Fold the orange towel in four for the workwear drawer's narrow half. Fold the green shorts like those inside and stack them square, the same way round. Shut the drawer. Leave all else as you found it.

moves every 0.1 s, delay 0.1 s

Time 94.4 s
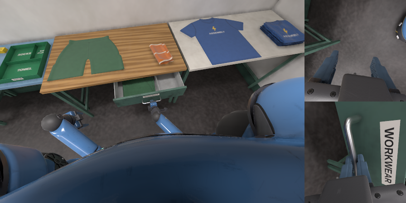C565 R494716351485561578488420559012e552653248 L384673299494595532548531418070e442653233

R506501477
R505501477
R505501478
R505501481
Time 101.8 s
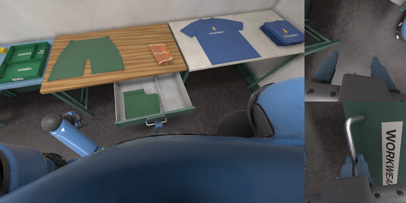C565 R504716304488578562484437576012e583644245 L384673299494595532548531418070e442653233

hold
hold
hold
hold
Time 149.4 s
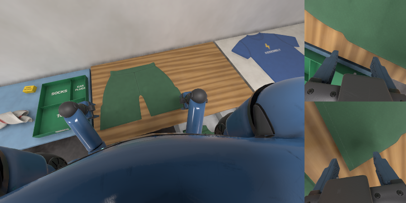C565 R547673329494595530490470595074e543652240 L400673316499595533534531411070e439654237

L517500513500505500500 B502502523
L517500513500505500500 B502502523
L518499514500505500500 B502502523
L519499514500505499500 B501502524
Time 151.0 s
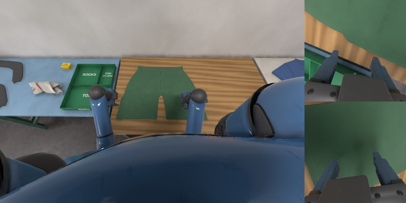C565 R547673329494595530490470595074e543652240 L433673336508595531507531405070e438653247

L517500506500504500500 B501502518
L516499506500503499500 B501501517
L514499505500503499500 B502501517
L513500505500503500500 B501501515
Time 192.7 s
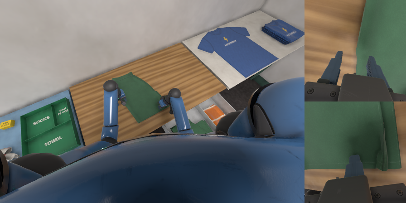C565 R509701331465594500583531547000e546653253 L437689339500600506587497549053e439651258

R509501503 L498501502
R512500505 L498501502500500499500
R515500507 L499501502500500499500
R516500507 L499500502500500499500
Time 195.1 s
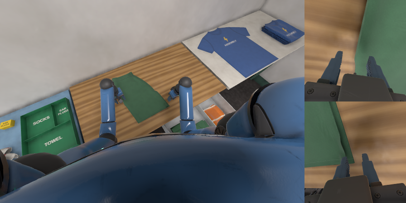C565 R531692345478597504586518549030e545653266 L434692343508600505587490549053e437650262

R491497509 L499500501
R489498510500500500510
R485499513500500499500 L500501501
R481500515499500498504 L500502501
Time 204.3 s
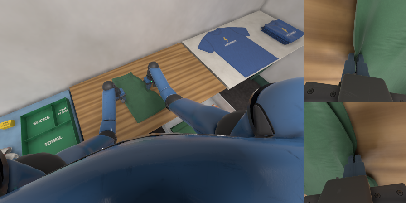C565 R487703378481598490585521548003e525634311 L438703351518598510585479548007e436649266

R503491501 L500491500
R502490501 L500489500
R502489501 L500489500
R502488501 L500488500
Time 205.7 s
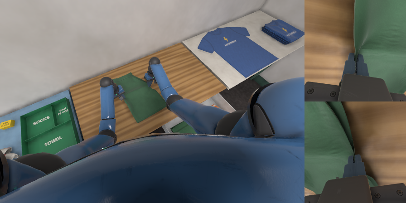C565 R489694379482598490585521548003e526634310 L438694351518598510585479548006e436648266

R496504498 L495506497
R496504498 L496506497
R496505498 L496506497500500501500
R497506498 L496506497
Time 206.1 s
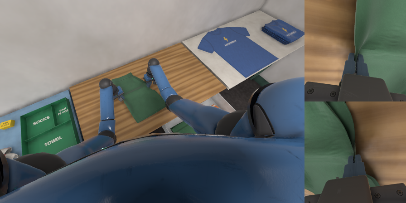C565 R487696379482598490585521548003e526634310 L436696350518598510585479548006e436649265

R497507498501501498500 L496507498
R497507498502501497500 L497509498
R497508498502500497500 L497510498
R497508498502500497540 L497509498
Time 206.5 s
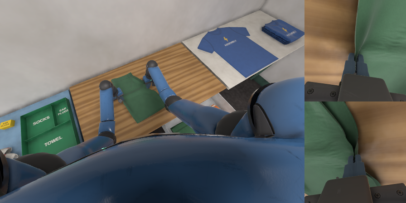C565 R485699378484598492586518548003e524635309 L435700349518598510585480548006e435649264

R498507498502500496540 L498507499
R499506499502500496540 L499505499
R500505500502500497540 L499503499
R500504500501500498540
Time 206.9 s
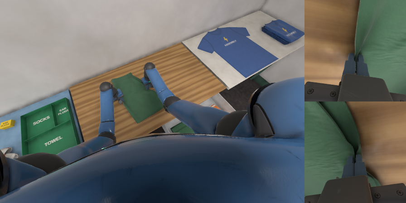C565 R485702377490599494587512549012e523635308 L434703348518598510585480548007e435649264

R500502500501500498540
R500501500501500498530
R500500500501500498500
R500500500502500498500
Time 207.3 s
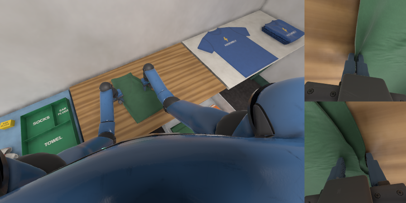C565 R485703377493600496587508549054e522635308 L434703348518598510585480548007e435649263

R500500500502500498500
R500501500501500498500
hold
hold
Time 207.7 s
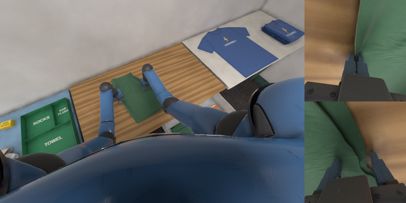C565 R485703377496600498587505549064e521635307 L434703348518598510585480548007e435649264

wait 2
R500501500
R500503500
R500503500
R500503500
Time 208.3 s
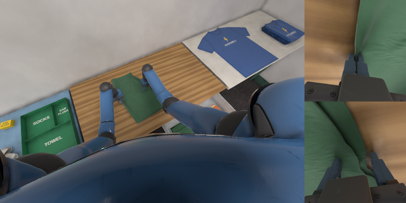C565 R485704377496600498587505549064e521635307 L434703348518598510585480548007e435649264

R500503500
R500503500
R500503500
hold
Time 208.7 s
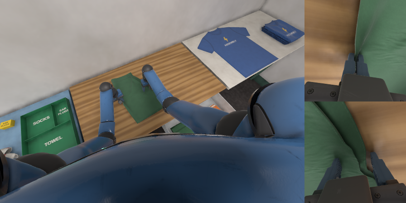C565 R485705378496600498587505549064e521635307 L434703348518598510585480548007e435649264

R500503500
R500503500500500499496
hold
R499503499500500499492
hold
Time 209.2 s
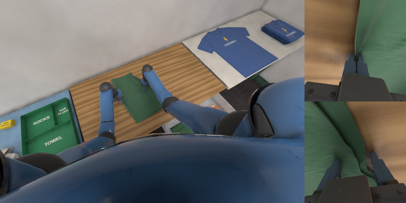C565 R485705378496600498587505549064e521635308 L434703348518598510585480548007e435649264

R499503499500501500495
R499503499
R499503499500500500494
R499502499
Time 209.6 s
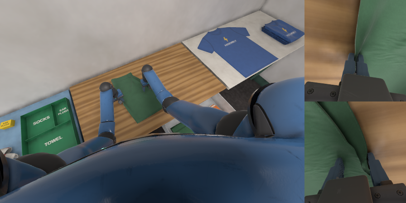C565 R484705377495600497587506549052e521635308 L434703348518598510585480548007e435649264

R499503499500500499496
R498503498
R499503498500500500496
R499503498
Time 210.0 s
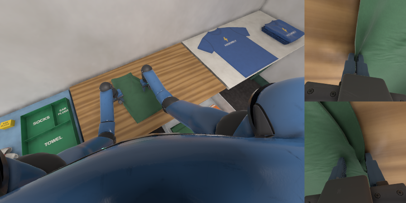C565 R483705377495600497587506549043e521635307 L434703348518598510585480548007e435649264

R499503499500500500495
R498503498499500501500
R499503498499500501496
R499503499
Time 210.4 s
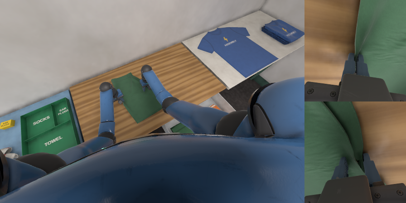C565 R482705376493600497587507549035e521635307 L434703348518598510585480548007e435649264

R499503499499500500495
R498503498
R499504498499500501495
R498503498
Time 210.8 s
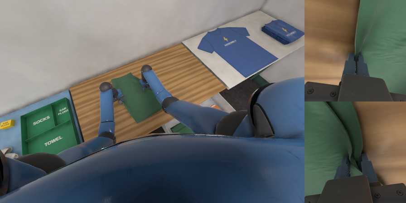C565 R481705376492600496587509549027e520635308 L434703348518598510585480548007e435649264

R499503498499500501495
R498503498499500502500
R499503498499500501494
R498503498
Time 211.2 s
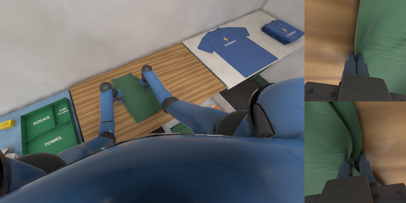C565 R480705375490599495586512549020e521635307 L434703348518598510585480548007e435649264

R498503498500500500494
R498503498
R499503498500500500493
R498503498499500499494
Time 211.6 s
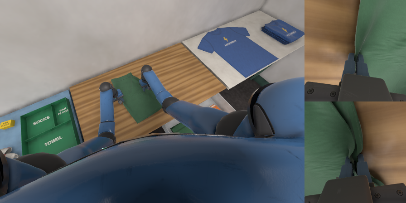C565 R479705375489599495586512549013e521635307 L434703348518598510585480548007e435649264

R499504498499500499495
R499503498500500500495
R500503498500500500495
hold
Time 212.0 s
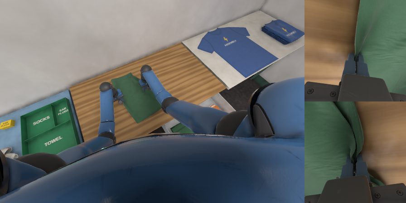C565 R479704375489599495587512549008e520635307 L434703348518598510585480548007e435649264

hold
R500503499
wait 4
R500501499 L500499500
R500496499e500492500 L500494500e500492500
R500488499e500484500 L500486500e500484500
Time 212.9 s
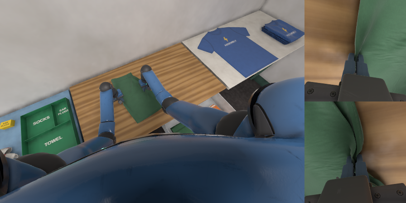C565 R479704374489599495587512549008e520635307 L434702348518598510585480548007e435649264

R500480499e500479500 L500479501e500479500
R501474499e500479499 L500474500e500479501
R501474500e500479500 L500474499e500479500
R501478500e500479500 L499478499e500480500
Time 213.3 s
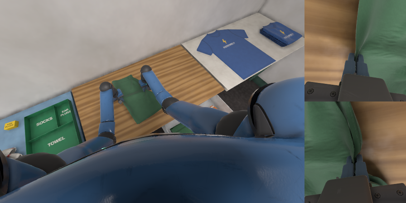C565 R479704374489599494586512549008e521635306 L434702348518598510585480548006e435649263

R500479500e500480500 L499479500e500480500
R500480500e500480500 L500480500e500480500
R500481500e500479500 L500481500e500480500
R501479500e500479500 L500480499e500479500
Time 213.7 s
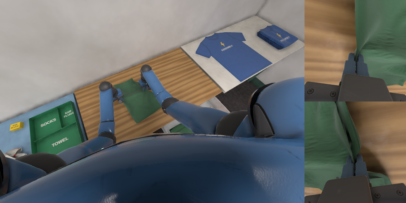C565 R479704374489599494587512549008e521635306 L434701348518598510585480548006e435649263

R501479500e500479500 L500479500e500479500
R501483500e500479501 L500483499e500480500
R500491500e499484501 L500490499e500485499
R500497500
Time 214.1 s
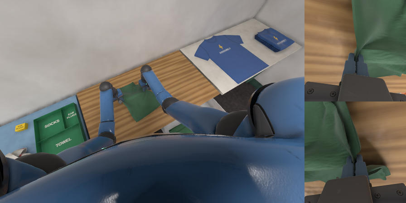C565 R479705374489599494586512549008e520635307 L434702348518598510585480548006e435649264

hold
hold
hold
hold
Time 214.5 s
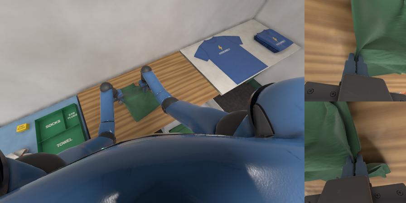C565 R479706374489599494586512549008e520635306 L434703348518598510585480548006e435649263

hold
R501493500501500500500 L499498500501500500500
R501487500501500501500 L499496500502500500500
R501485499502501501500 L499494499502500501500
R502485499502501501500 L499491499502500502500
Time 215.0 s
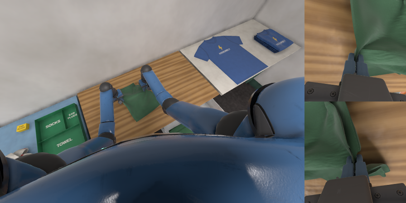C565 R479703374489599495586512549008e521636306 L434703348518598511585479548006e435650263

R501485499502501502500 L500488499502500503500
R501485499 L500485499
R502485499501501501500 L499483500501500502500
R501484500502501501500 L499482500501500503500
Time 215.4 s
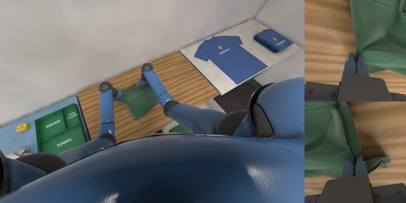C565 R479697374486599498587513548008e523638303 L434698348515598514586480547007e436650261

R501484499502501501500 L500482499501500503500
R502483498502501502500 L500481499501500502500
R503482497502503501500 L500481499502501502500
R504482497502504501500 L502481500502503501500
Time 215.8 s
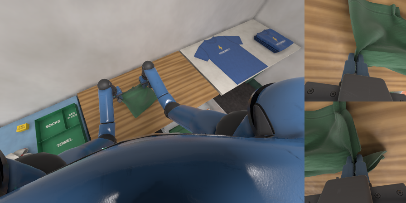C565 R480690373484599501587514547008e524640301 L434690348512598516587482547007e436650261

R506481495502504501500 L503482499502504501500
R508481494502504501500 L504481500502504501500
R510481494502505500500 L505481500502503501500
R511482493502505500500 L506481501502503501500
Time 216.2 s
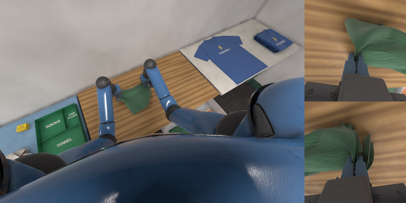C565 R482682371482598505589514542008e526642298 L435682348511598518589482542007e437650262

R510483492502504501500 L506483500502504501500
R510485492502504501500 L505485500502504501500
R511488492501505500500 L506488500501504501500
R511489492501506500500 L507489500501504501500
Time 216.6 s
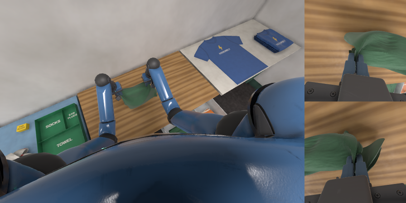C565 R486675368481598509592514537008e528644294 L437675348511597521591482536007e437650263

R511490491502506500500 L508490499502504501500
R512490490502505500500 L508490499502505501500
R512491489501505500500 L508491499501505501500
R511492490501505500500 L507492499501504501500
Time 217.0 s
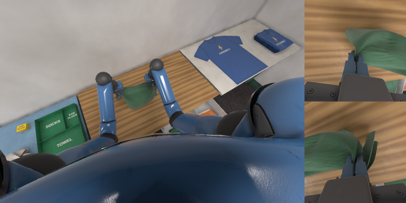C565 R491670364481597513594514530008e531647289 L441671348511597523594482530007e438649263

R509494492502505500500 L506493500502504501500
R508495494502505500500 L505495501502505500500
R506496495501504500500 L504496500501504500500
R505497496500503500500 L502497500
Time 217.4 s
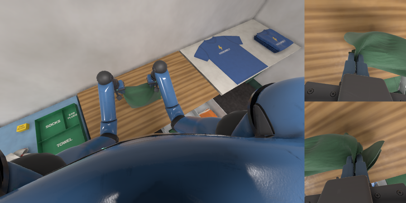C565 R495668360482597517596514523008e533648285 L444668348512596524596482523006e438649264

R504497497 L502498501500502500500
R503498497500502500500 L502498501
L500499500500501501500
R501499499500501499500
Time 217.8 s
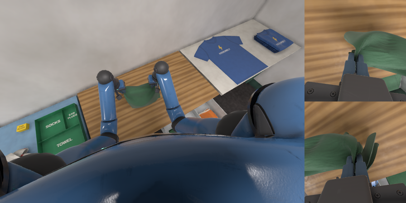C565 R496667359482597518597515520008e534649284 L445667349513596524596482519006e439649265

hold
hold
hold
L500499500
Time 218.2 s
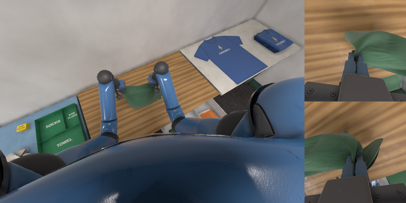C565 R497667359483597518597514519008e534649284 L445667349513596524597482519007e439649265

hold
hold
hold
hold
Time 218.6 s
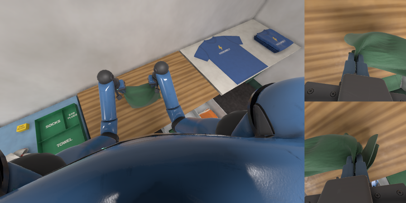C565 R497667359483597518597514519008e534649284 L445667349513596524597482519006e439649265

hold
hold
hold
hold
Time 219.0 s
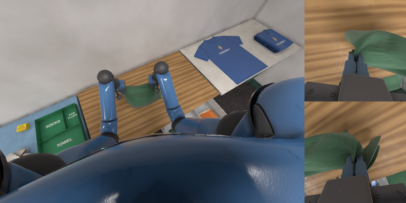C565 R497667359483597518597514519008e534649284 L445667349513596524597482519006e439649265

hold
hold
hold
hold
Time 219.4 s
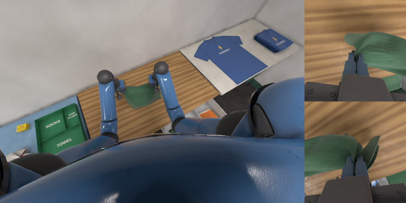C565 R497667359483597518597514519008e534649284 L445667349513596524597482519006e439649265

hold
hold
hold
hold
